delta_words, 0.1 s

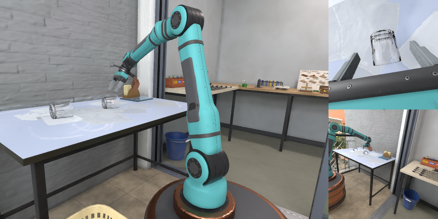R -320 144 1255, -44 84 -31, -56 1 83, 108. Base. Camera 1015, 1 20 98, 100 -4 0

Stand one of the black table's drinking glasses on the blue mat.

R left 1 down 5 near 1 tipaway 0 B500500500
